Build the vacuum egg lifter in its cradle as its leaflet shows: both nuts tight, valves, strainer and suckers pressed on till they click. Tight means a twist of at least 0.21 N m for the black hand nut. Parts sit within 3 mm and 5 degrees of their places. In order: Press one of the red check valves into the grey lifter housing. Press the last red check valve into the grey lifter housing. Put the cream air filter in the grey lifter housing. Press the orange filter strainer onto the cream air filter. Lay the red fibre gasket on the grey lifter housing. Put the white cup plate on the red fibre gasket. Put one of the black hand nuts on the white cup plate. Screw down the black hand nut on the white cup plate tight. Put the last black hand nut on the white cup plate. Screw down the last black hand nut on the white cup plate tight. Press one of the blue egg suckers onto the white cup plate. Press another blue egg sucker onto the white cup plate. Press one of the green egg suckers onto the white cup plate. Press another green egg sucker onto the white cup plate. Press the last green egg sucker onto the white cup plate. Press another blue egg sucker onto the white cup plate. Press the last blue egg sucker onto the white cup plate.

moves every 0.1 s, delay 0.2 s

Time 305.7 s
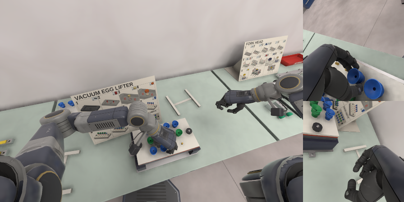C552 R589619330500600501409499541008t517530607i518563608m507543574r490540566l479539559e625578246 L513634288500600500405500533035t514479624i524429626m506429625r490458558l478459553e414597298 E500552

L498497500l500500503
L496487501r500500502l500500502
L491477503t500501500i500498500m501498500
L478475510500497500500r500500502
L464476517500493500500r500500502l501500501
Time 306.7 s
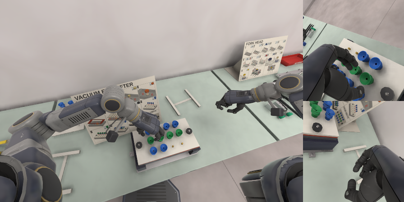C552 R589619330500600501409499541008t517530607i518563608m507543574r490540566l479539559e625578246 L495618298500600501401500517042t515482624i524424626m507424625r490460566l479460559e398590289 E500552

L459474521500483500500
L459475522500483500500
L458476522500483501500e482485478
L457476521500483501500e484484479
L457477521500483500500e488487481
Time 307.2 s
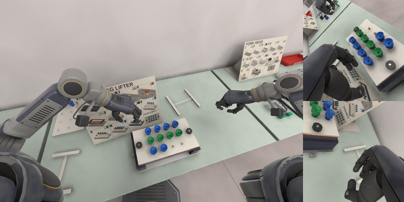C552 R590619330500600501409499541008t517530607i518563608m507543574r490540566l479539559e625578246 L473604310500600501401500484042t515482624i524424626m507424625r490460566l478461560e385585274 E500552

L457479522500483500500e489489482
L456480522500482501500e491488485
L456482523500482500500e493489487
L455485523500483500500e494489488
L454489523500483501500e495490490
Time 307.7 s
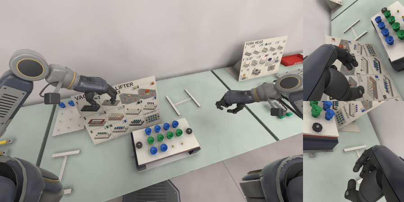C552 R590619330500600501409499541008t517530607i518563608m507543574r490540566l479539559e625578246 L447591323500600500414500449042t515482624i524424626m507424625r490460566l478461560e378577262 E500552

L454492524500483501500e496491493
L454495524500483500500e497495494
L453499524501482500500e498496494
L454505523501482501500e499498496
L454510523500483501500e499500497
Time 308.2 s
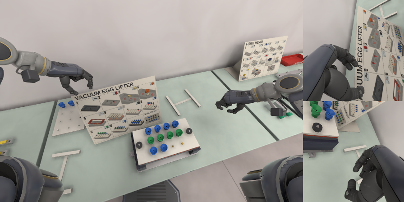C552 R590619330500600501409500541008t517530607i518563608m507543574r490540566l479539559e625578246 L424587335500600500432500427042t515482624i524424626m507424625r490460566l478461560e376574258 E500552

L455515523501483500500e500502498
L457520522501483500500
L460525520500483501500
L462529520500483501500
L464533519501482501500
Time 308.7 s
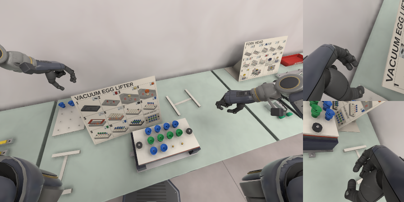C552 R590619330500600501409500541008t517530607i518563608m507543574r490540566l479539559e625578246 L399593348500600500460500408042t515482624i524424626m507424625r490460566l478461560e376575256 E500552

L467536517501482500500e504512502
L469539516501483500500e504511503
L471540516501483501500
L474543515500483501500
L475544514501483501500
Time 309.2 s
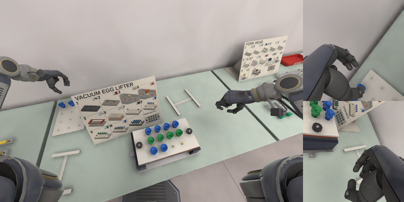C552 R590619330500600501409500541008t517530607i518563608m507543574r490540566l479539559e625578246 L379611358500600500492500400042t515482624i524424626m507424625r490460566l478461560e378580258 E500552

L477545513501487500500
L478545512501491500500e510513514
L481543511e510510516
L484539509e510509516
L491524505
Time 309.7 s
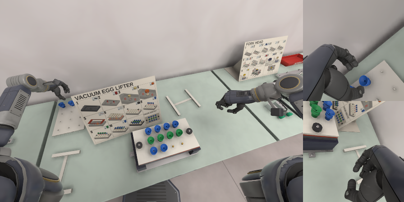C552 R590619330500600501409500541008t517530607i518563608m507543574r490540566l479539559e625578246 L364635366501600500518500402042t515482624i524424626m507424625r490460566l478461560e382588263 E500552

hold
hold
L502499499500500501500
hold
hold
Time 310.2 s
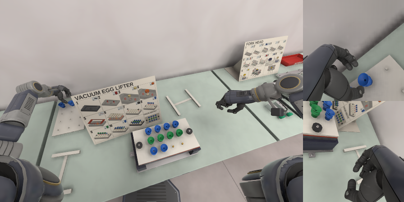C552 R590619329500600501409500541008t517530607i518563608m507543574r490540566l479539559e625578246 L360646368500600500519500402042t515482624i524424626m507424625r490460566l478461560e385591267 E500552

hold
hold
hold
L501498499
hold
L501499499
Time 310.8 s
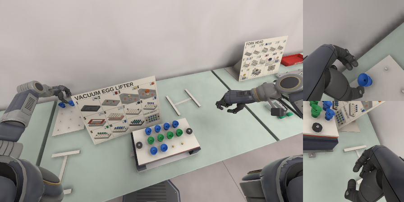C552 R590619330500600501409500541008t517530607i518563608m507543574r490540566l479539559e625578246 L360646368499600500519500402042t515482624i524424626m507424625r490460566l478461560e385590268 E500552

hold
hold
L499510498
L497521498500499500500
L498526499
L499523499t500496500i500505500m500504500
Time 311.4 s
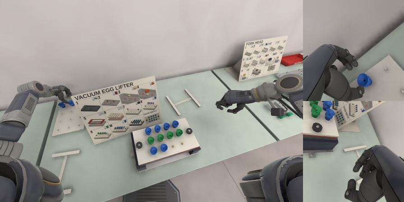C552 R590619330500600501409500541008t517530607i518563608m507543574r490540566l479539559e625578246 L360648368499600500519500402042t515482624i524424626m507424625r490460566l478461560e385591268 E500552

L500515498t500488500i500513500m500511500
L500506499i500513500m500511500
Lt500489500i500506499m500511500
Lt500502500m500504500
Lt501497499i499504499m499501500
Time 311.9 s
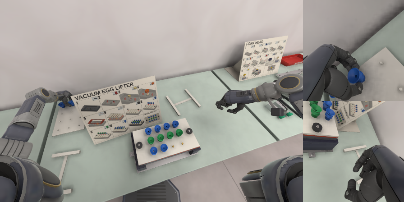C552 R590619330500600501409500541008t517530607i518563608m507543574r490540566l479539559e625578246 L359658368499600500520500402024t515473624i524435626m507433625r490460566l478461560e388595270 E500552

Lt502489497i499508499m499503498r500500498l501500498
Lt502484495i499509498m499505497r500500497
Ll501500497
Lt501485496i498509497m500506498r500500497
L500500498t501485496r500500497l500500498
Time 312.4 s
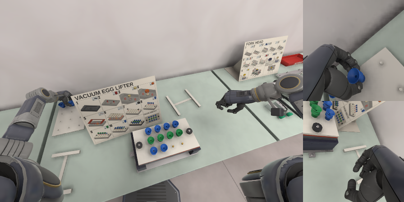C552 R590619330500600501409500541008t517530607i518563608m507543574r490540566l479539559e625578246 L359658368499600500520500402021t515472624i524436626m506436625r490460564l479460558e388595270 E500552

Li498510497r500500497l500500498
Lt501484496r500500497l500500498
Lr500499497l500499498
Lt502483495r500499497l500499498
L502491498m500507497l500499498
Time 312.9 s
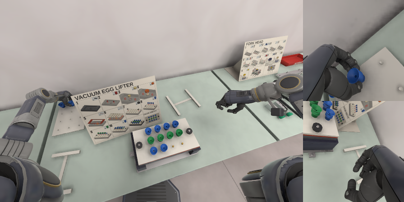C552 R590619330500600501409500541008t517530607i518563608m507543574r490540566l479539559e625578246 L359658368499600500520500402021t514472624i524436626m506436625r490460560l479460555e388595270 E500552

L504476497t502482495i498511497r500499498l500499498
L509461495500501500500t502482495i498512497m500508497e488487488
L514451492500503500500t502481494r500499499l500499499e486484486
L519448489500504499500t502480494i498512496r500498499e488485486
L522449489500506499500e489485487
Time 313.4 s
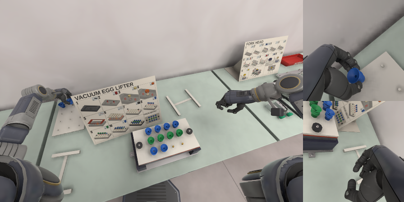C552 R590619329500600501409500541008t517530607i518563608m507543574r490540566l479539559e625578246 L361649367499600500519500402020t514472624i524436626m506436625r490459556l478459552e386592266 E500552

L525451488500507500500e490485489
L528454486500507500500e491485491
L530455485500506499500
L532456484499507499500
L535458483499507499500
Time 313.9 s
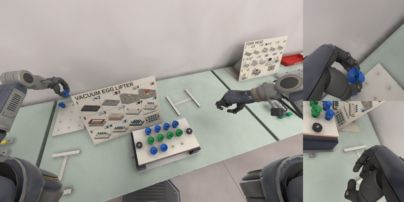C552 R590619330500600501409500541008t517530607i518563608m507543574r490540566l479539559e625578246 L374623361499600501509501400020t514472624i524437626m506436625r490457556l478458551e379585258 E500552

L537460482500507499500e494484496
L539463481500507499500e494483496
L540465480500507500500
L542468480500507500500
L543470479499507499500
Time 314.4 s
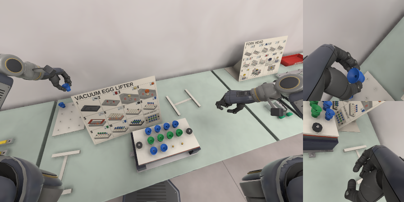C552 R590619330500600501409500541008t517530607i518563608m507543574r490540566l479539559e625578246 L392601352499600501497501400020t514472624i524437626m506436625r490457556l478458551e376577254 E500552

L545472479499507499500e498484507
L546475478500507499500e499483508
L547477477500507499500
L547480476499507500500
L548483477499506500500
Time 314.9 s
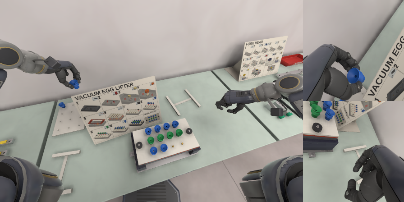C552 R590619330500600501409500541008t517530607i518563608m507543574r490540566l479539559e625578246 L416586342499600501484501401020t514472624i524437626m506436625r490457556l478458551e375570256 E500552

L548486477500506499500e503482518
L549488476500507499500
L549491475500507500500
L549494475500507500500
L549497475499507499500e515479531
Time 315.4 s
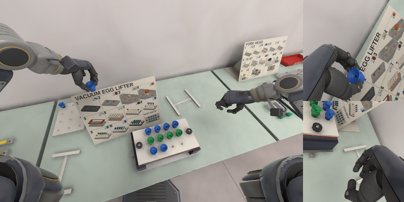C552 R590620330500600501409500541008t517530607i518563608m507543574r490540566l479539559e625578246 L442577330499600501473500404020t514472624i524437626m506436625r490457556l478458551e376561266 E500552

L549501475499506499500e517478532
L549504475500506500500e522479536
L549507476500507500500e530480539
L548511476500507499500e534481537
L547515476500507499500e538483536
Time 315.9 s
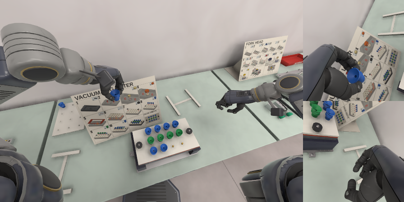C552 R590619330500600501409500541008t517530607i518563608m507543574r490540566l479539559e625578246 L470576317499600501461500408020t514472624i524437626m506436625r490457556l478458551e385549284 E500552

L546518476500507499500e543485535
L544522477500506500500
L542526478500506500500t501480494
L540531479500507499500
L537535481500507499500
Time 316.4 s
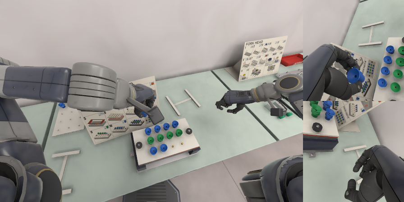C552 R590619330500600501409500541008t517530607i518563608m507543574r490540566l479539559e625578246 L496586305499600500450500413020t514472624i524437626m506436625r490457556l478458551e407540304 E500552

L533538482500506499500e546512518
L530541484500506499500e542518514
L526544486500505500500e539524511
L523547488500503500500e537528508
L518547490e531529505
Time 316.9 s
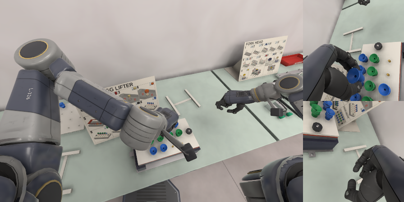C552 R589619330500600501409500541008t517530607i518563608m507543574r490540566l479539559e624578246 L516606295499600500440500420020t513472624i524437626m506436625r490457556l478458551e434545316 E500552

L514545491500501499500e525529502
L508533494
L503515497
hold
hold
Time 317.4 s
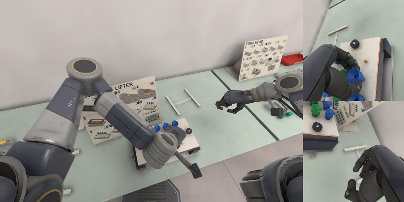C552 R589619330500600501409499541008t517530607i518563608m507543574r490540566l479539559e624578246 L525629290499600500437499423020t513472624i524437626m506436625r490457556l478458551e449559318 E500552

hold
hold
hold
L498499500
hold
hold
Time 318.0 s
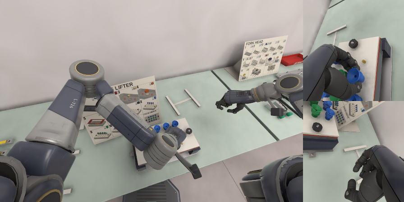C552 R589619330500600501409499541008t517530607i518563608m507543574r490540566l479539559e624578246 L526630291499600500437500422020t513472624i524437626m506436625r490457556l478458551e450560318 E500552

hold
L497498501500500499500t503481494
L496497503500500498500
L497499502500500498500
L498501500
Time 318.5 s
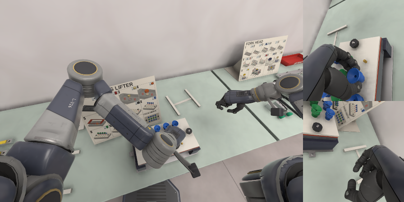C552 R589619330500600501409499541008t517530607i518563608m507543574r490540566l479539559e624578246 L525629291500600500437500422020t514472624i524437626m506436625r490457556l478458551e448559318 E500552

L499504499
L499507499
L499509499
L499509499
L499508499
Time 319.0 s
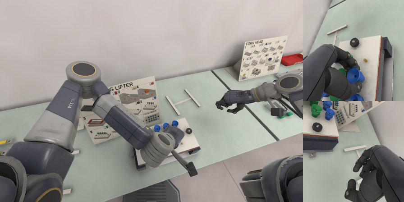C552 R589619330500600501409499541008t517530607i518563608m507543574r490540566l479539559e624578246 L525632292502600500437501422020t514472624i524437626m506436625r490457556l478458551e446561318 E500552

L499507499e502501500
L499505499
hold
hold
L498501499
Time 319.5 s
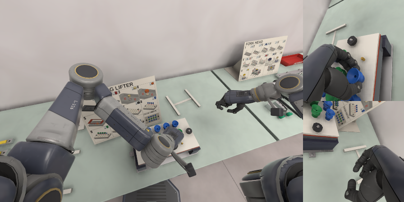C552 R589619330500600501409499541008t517530607i518563608m507543574r490540566l479539559e625578247 L525634292502600500437501423020t514472624i524437625m506437624r490457556l478458551e447562318 E500552

L498498499
hold
hold
hold
hold
Lt502485496i498509497m500506497
